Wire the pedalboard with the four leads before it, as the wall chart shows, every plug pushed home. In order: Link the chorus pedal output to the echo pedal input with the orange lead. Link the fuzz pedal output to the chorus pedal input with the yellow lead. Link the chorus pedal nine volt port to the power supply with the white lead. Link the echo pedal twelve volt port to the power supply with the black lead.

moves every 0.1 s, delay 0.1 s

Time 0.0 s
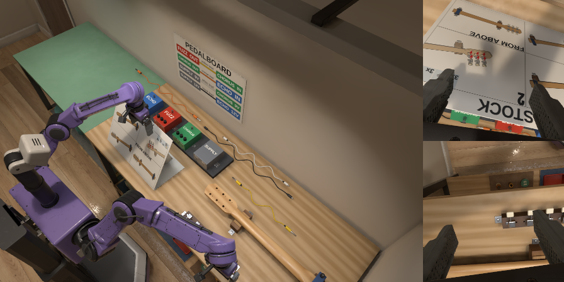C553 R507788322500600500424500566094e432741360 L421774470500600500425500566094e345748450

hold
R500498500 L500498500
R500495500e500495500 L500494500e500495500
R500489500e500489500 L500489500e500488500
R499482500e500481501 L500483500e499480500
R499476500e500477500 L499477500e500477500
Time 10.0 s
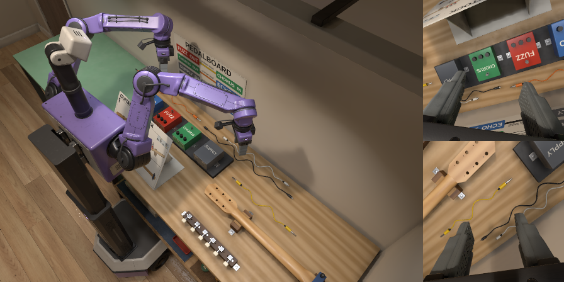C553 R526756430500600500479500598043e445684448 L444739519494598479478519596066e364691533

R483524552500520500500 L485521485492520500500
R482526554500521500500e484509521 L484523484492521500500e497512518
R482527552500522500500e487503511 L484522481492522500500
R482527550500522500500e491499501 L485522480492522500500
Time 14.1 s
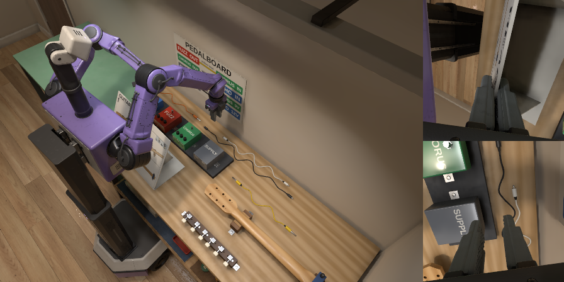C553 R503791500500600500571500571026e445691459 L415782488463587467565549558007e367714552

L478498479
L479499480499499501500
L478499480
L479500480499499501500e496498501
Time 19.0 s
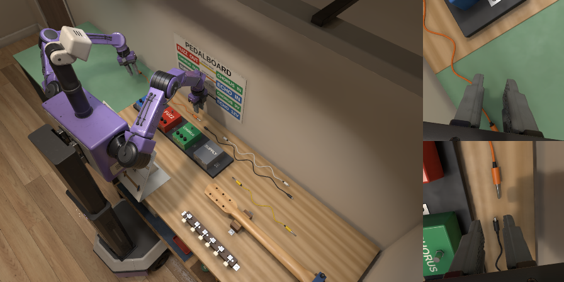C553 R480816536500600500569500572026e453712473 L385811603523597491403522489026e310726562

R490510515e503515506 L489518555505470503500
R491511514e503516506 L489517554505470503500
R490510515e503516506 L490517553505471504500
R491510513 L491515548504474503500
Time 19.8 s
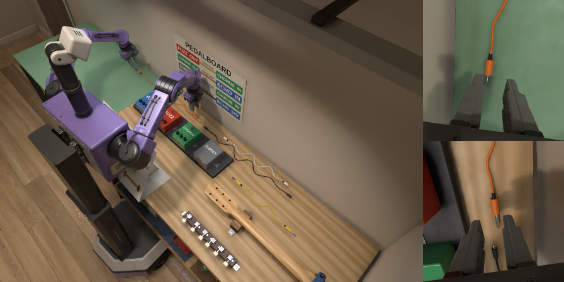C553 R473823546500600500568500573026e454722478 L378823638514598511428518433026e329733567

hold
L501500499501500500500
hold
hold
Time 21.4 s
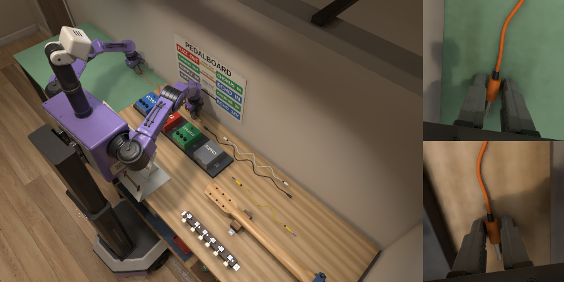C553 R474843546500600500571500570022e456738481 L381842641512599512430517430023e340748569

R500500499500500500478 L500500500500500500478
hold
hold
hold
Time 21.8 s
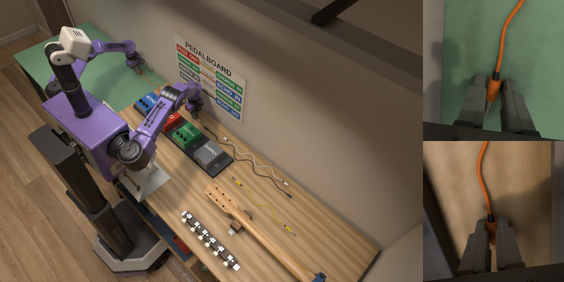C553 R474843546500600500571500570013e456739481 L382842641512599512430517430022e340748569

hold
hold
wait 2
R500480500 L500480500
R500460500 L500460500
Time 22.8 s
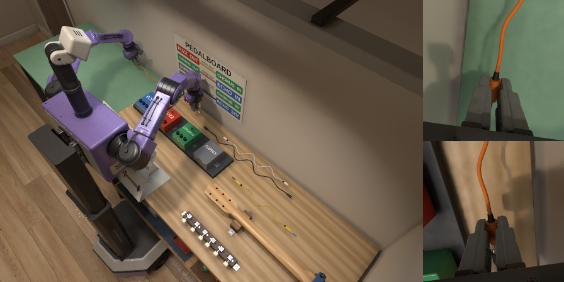C553 R474823546500600500571499570013e455725478 L382822641513598513430518431013e335737568

R500434500e497465484 L501435500
R500434500e498469483 L500435499
R500433499e497472484 L500434499
R499434499e496475485 L500435499
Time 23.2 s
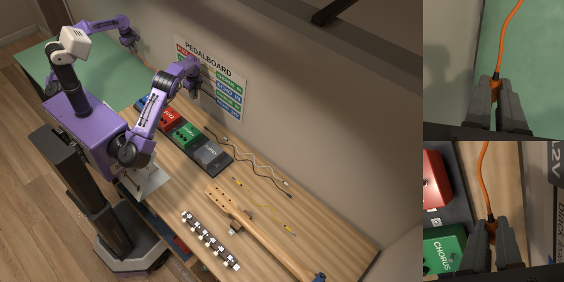C553 R474800546500600500571500570013e454712473 L382799641512598512430518430013e331725566

R499437499 L501438499
R499444500 L501445500
R501463500 L500463500
R501483500
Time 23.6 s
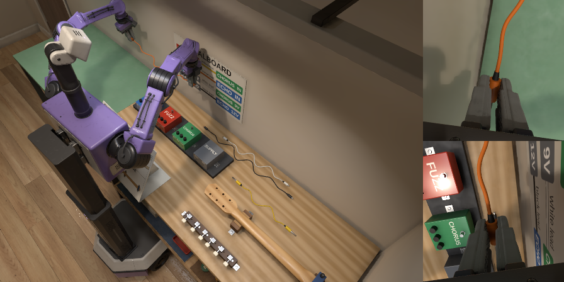C553 R474778546500600500571500570013e452703468 L382778640512598512430518430013e331717563

hold
R500500501
hold
hold
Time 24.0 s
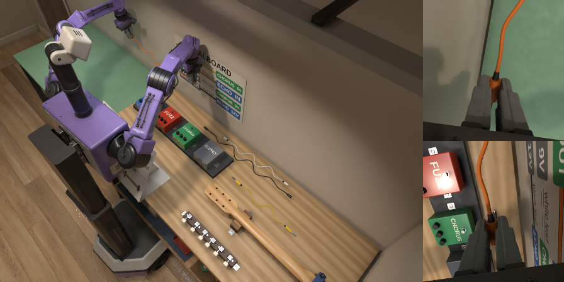C553 R474776546500600500571500570013e452703467 L382776641512599512430517430013e331716562

hold
B497500499
B487500497
B473500493
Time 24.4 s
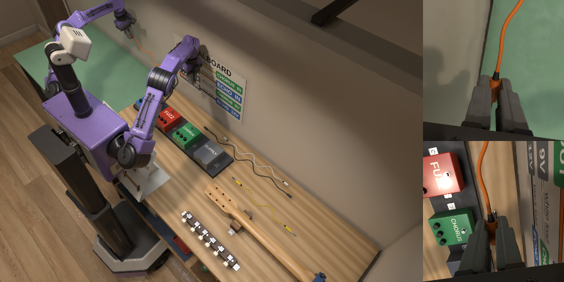C553 R473776546500600500571500571013e451703467 L381776640512599512430517430013e331716562

B459501486
L496495494 B448502479
B440502478
R500498495 L501496496501500500500 B436502480
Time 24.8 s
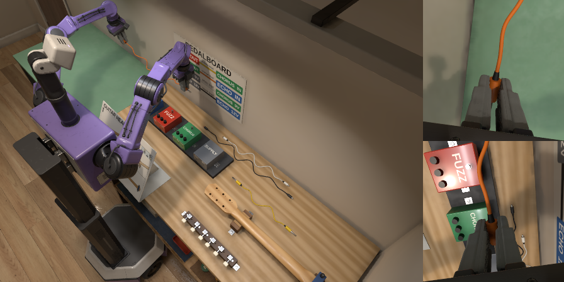C553 R463776531500600500572500569013e442703455 L373776627513599512429517432013e322716551

B437503481
B442503482
L499502502 B450503486
R501501502 B460502491
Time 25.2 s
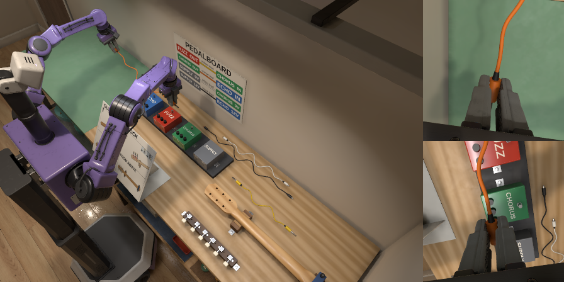C553 R450775506500600500575500566013e425702432 L365775607513598512426518435013e311716534

B473502495
hold
hold
hold
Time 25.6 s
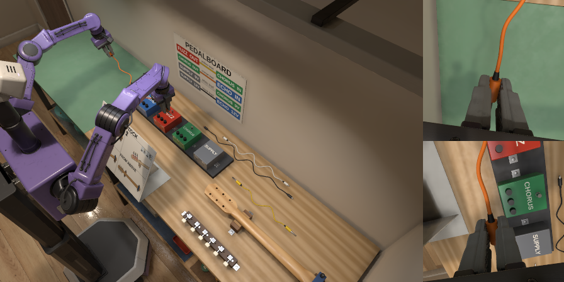C553 R445775497500600500577499564013e417703421 L361775599514598512425518436013e305716526

hold
hold
hold
hold
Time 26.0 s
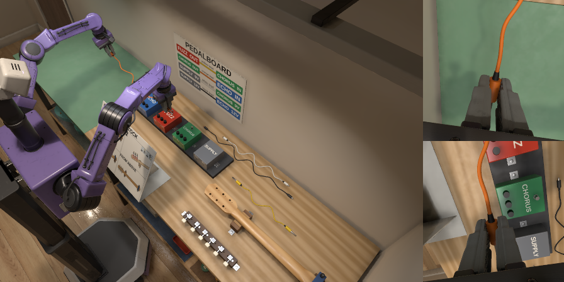C553 R446776499500600500576500565013e417703422 L361776601513599511425517436013e305716526

L501500500
hold
hold
hold
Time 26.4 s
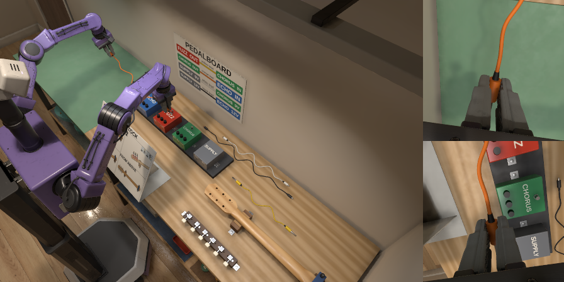C553 R446776499500600500576500565013e417703422 L361776600513598511425517436013e304716526

hold
B500500500
hold
R501501500500499500500 L501501499500501500500
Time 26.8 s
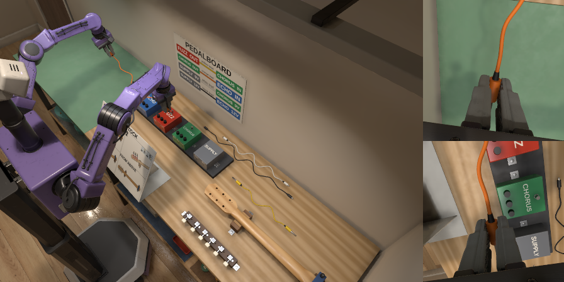C553 R445776499500600500576500565013e417703422 L361775600513598511425517436013e305716526

R501505498500495500500 L503505494500505501500
R501510495500490500500 L505510487500510501500
R501516492500484500500 L507515480500514502500
R501519490500480500500 L509518476500517502500
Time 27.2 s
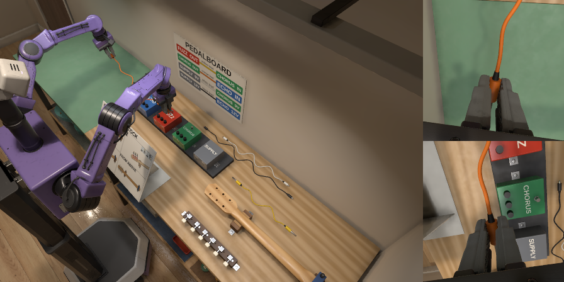C553 R446778498500600500571500570013e418703422 L362778598513599510420517442013e304715526

R502521489500479500500 L510520475500519502500
R502521490500478500500 L510521475500520502500
R502521490500478500500 L510520474500520503500
R502520490500478500500 L510520474500520503500
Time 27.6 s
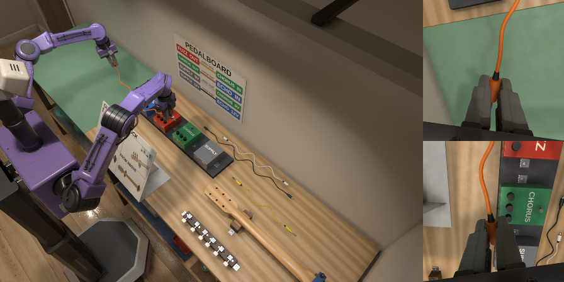C553 R446785495500600500550500587013e421703420 L366785589512599508409514462013e301715526

R502520490500479500500 L511520474499520503500e497506502
R502521490500479500500 L511521474499520502500
R502522490500478500500 L510521475500520502500
R502521490500478500500e514506493 L509521475500520502500
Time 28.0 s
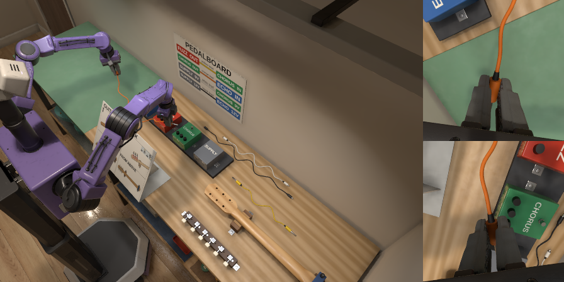C553 R447793491500600500525500597013e424704418 L370793580510599505402511486013e300717527

R502521490500478500500 L510521474500520503500
R502521489500479500500 L510521474500520503500
R502521489500479500500 L511520474500520503500
R502521490501479500500 L510521474500520502500
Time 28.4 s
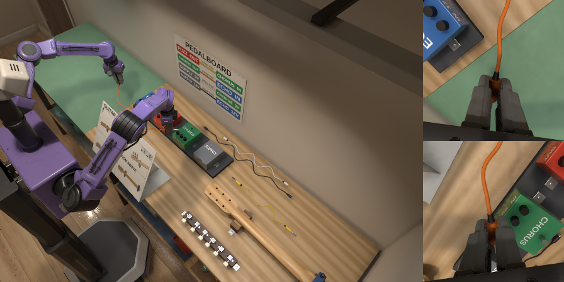C553 R448801487500600500498500600013e429706416 L373800571508600503401508511013e301718527

R501521491500478500500 L510521475500520502500
R501521490500478500500 L509521475500519502500
R502520490500478500500 L510520475500519503500e508508503
R502521489500478500500 L510520474500520502500e509508503
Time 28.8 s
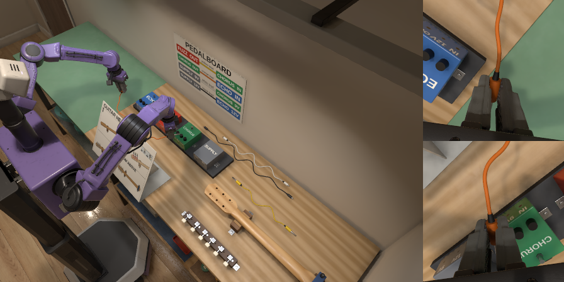C553 R448808484500600500471500596013e433709415 L377808562505600501406505535013e304719528

R503521490500478500500 L510521474500520503500e510508502
R502522490500479500500 L510521475500520502500
R502521490500479500500 L509520476500519502500
R501519491500480500500e512511494 L509519477500518502500
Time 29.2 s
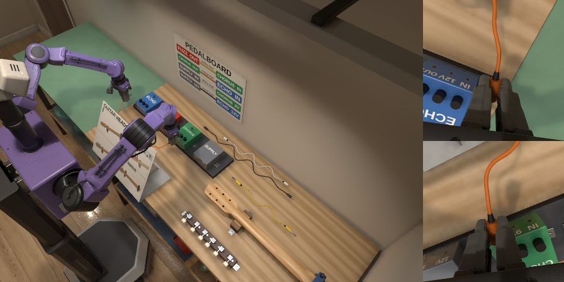C553 R449816480500600500446500584013e437712413 L380815553502600500418502557013e308722529

R501516492500483500500 L507515481500515502500
R501511494500488500500 L505512485500511502500
R501506496 L503506492500506501500
R500502499
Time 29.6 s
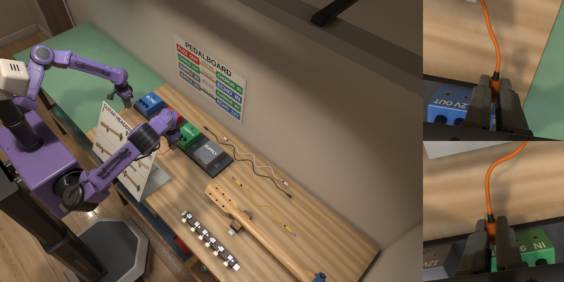C553 R450822478500600500431500572013e441716411 L383821546500600500429500571013e312724529

R499500500500499500500
hold
R500500500
hold
hold
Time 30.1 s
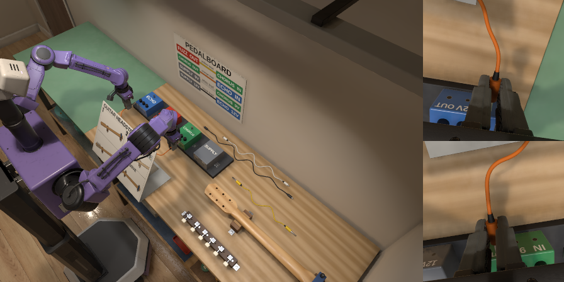C553 R450822478500600500430500571013e441716411 L383821546500600500430500571013e312724529

R500501500 L500501500
R499509499 L500509499
R499518498500501499500 L500518499
R500524498 L501524499500501499500
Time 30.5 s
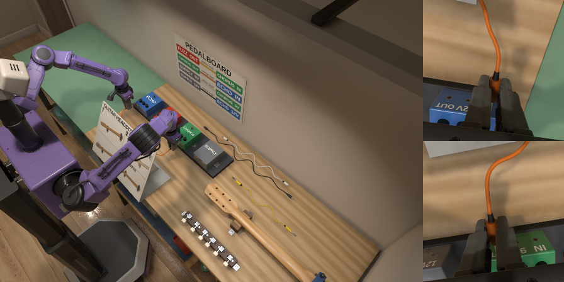C553 R450823478500600500430500571013e441717411 L383822546500600500430500571013e313724529

R501524499 L502524499e505514503
R502519500 L502519500
R502512501 L502512501500500500500
R503505503 L503505503
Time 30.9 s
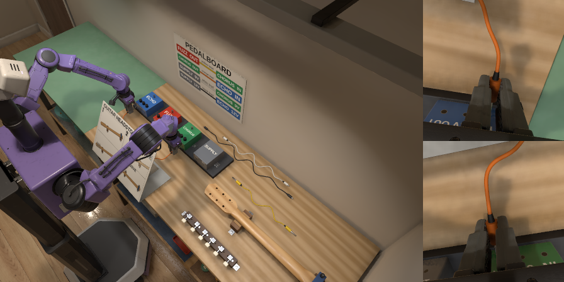C553 R450831477500600500431500572013e441721414 L384830545500600500431500572013e315729530

R505501504 L504501504
R506500505 L506500505
R507500506 L507500506
R507500508 L508500507
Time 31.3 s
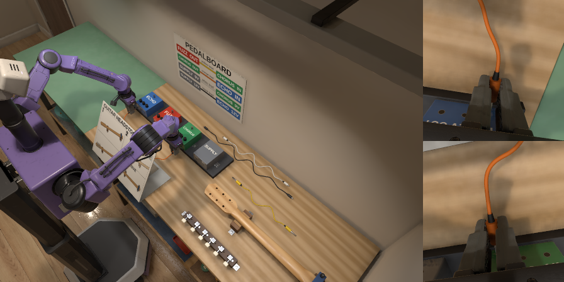C553 R451832479501600500430500572013e441723415 L385831547500600500430500572013e317730530

R509500509 L509500509
R511500510 L511499510
R512499511501500500500 L512499511
R513500512 L513500512
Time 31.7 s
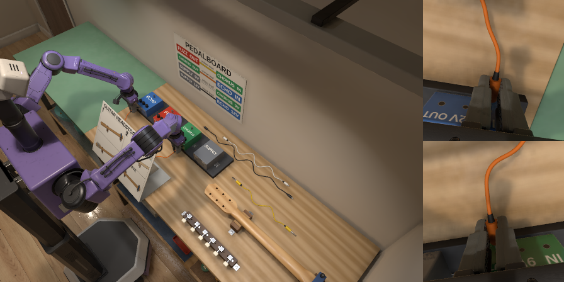C553 R454833481500600500430500572013e441726417 L387832549500600500430500572013e320732529

R513500512 L513500512
R514500513 L514500513
R515500515 L515500515
R515500514 L515500515
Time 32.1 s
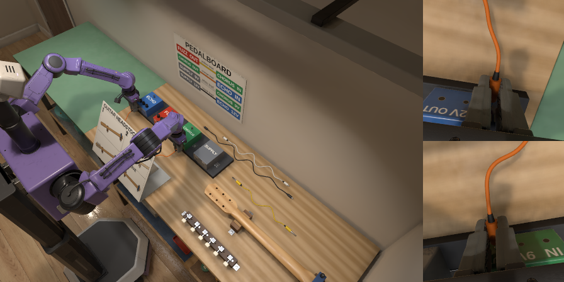C553 R455832482499600499430500572013e441730418 L389832550498600499431500572013e323734528

L514500513
L509500508
hold
hold
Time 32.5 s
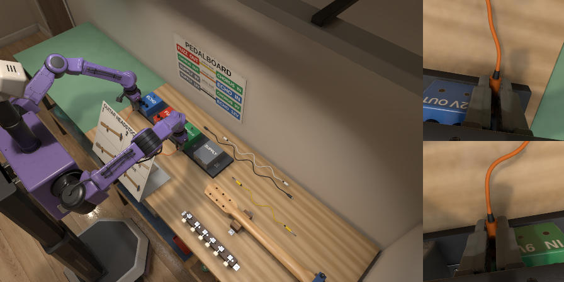C553 R457833484499600499430500572013e441731419 L391832552499600499430500572013e324735528

R504500503e502495496 L504500503
R500500499e503492494 L500500499e491496502
R499500498 L499500498
hold
